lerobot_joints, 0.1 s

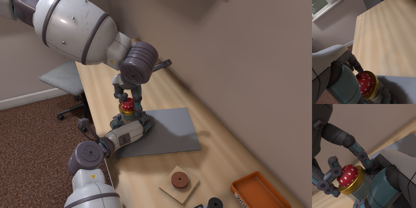R joints 84 -6 -73 92 -17 -61 139, 709 460 35, 33 89 -31, 94 -35 1, 61, tips 22 16 153, 30 97 154, 6 98 154. L joints -10 135 29 102 -86 91 -35, 709 466 87, 0 0 -100, 28 -96 0, 53, tips 21 -8 153, 21 -108 155, 8 -54 92. Torso joints 279. Camera 559 -123 570, 31 72 -63, 91 -42 -2
{"right_j1.pos": 83.6, "right_j2.pos": -6.0, "right_j3.pos": -73.2, "right_j4.pos": 91.6, "right_j5.pos": -16.7, "right_j6.pos": -60.6, "right_j7.pos": 139.0, "right_grip.pos": 51, "right_thumb_x.pos": 22.1, "right_thumb_y.pos": 15.7, "right_thumb_z.pos": 153.2, "right_index_x.pos": 29.7, "right_index_y.pos": 96.8, "right_index_z.pos": 154.3, "right_middle_x.pos": 6.3, "right_middle_y.pos": 97.5, "right_middle_z.pos": 154.1, "left_j1.pos": -10.0, "left_j2.pos": 134.9, "left_j3.pos": 29.3, "left_j4.pos": 101.6, "left_j5.pos": -86.0, "left_j6.pos": 91.2, "left_j7.pos": -35.0, "left_grip.pos": 45, "left_thumb_x.pos": 21.0, "left_thumb_y.pos": -7.7, "left_thumb_z.pos": 153.3, "left_index_x.pos": 21.3, "left_index_y.pos": -108.0, "left_index_z.pos": 154.7, "left_middle_x.pos": 8.1, "left_middle_y.pos": -54.2, "left_middle_z.pos": 92.4, "t1.pos": 278.9}

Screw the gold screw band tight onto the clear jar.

{"right_j1.pos": 83.6, "right_j2.pos": -6.0, "right_j3.pos": -73.3, "right_j4.pos": 91.4, "right_j5.pos": -16.8, "right_j6.pos": -60.5, "right_j7.pos": 139.0, "right_grip.pos": 39, "right_thumb_x.pos": 21.1, "right_thumb_y.pos": 43.6, "right_thumb_z.pos": 149.1, "right_index_x.pos": 29.2, "right_index_y.pos": 80.1, "right_index_z.pos": 151.7, "right_middle_x.pos": 6.8, "right_middle_y.pos": 87.5, "right_middle_z.pos": 151.5, "left_j1.pos": -10.1, "left_j2.pos": 134.9, "left_j3.pos": 29.3, "left_j4.pos": 101.5, "left_j5.pos": -86.0, "left_j6.pos": 91.1, "left_j7.pos": -35.1, "left_grip.pos": 38, "left_thumb_x.pos": 21.1, "left_thumb_y.pos": -13.2, "left_thumb_z.pos": 153.3, "left_index_x.pos": 21.3, "left_index_y.pos": -101.9, "left_index_z.pos": 154.7, "left_middle_x.pos": 8.1, "left_middle_y.pos": -54.2, "left_middle_z.pos": 92.5, "t1.pos": 278.8}
